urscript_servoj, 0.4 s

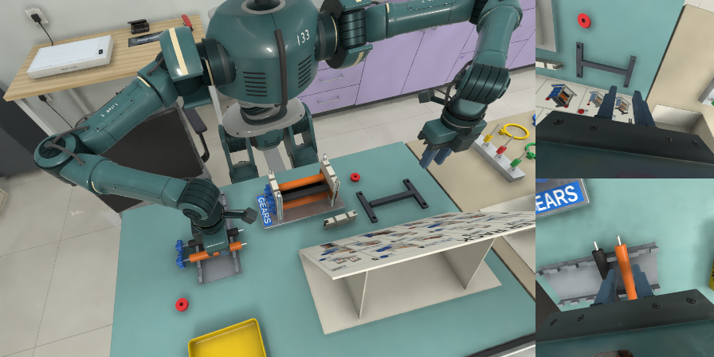R joints 76 62 -85 118 -99 87 -31, 391 -256 52, -1 0 -100, 100 -5 -1, 29. L joints 118 61 -116 114 -79 84 -135, 410 280 152, 0 0 -100, 7 100 0, 28. Torso joints 384. Base. Camera 690 -193 661, -59 14 -80, 32 95 -7
servoj([1.3255, 1.0797, -1.4847, 2.0605, -1.7292, 1.5141, -0.5370]) # right
rq_move(187) # right
servoj([2.0589, 1.0724, -2.0254, 1.9926, -1.3751, 1.4628, -2.3518]) # left
rq_move(189) # left
set_torso([0.384])
set_base([0.000, 0.000, 0.0000])

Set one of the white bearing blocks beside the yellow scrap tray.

servoj([1.4570, 0.9282, -1.3997, 2.1897, -1.5827, 1.6854, -0.8710]) # right
rq_move(186) # right
set_base([0.000, 0.000, 0.0001])
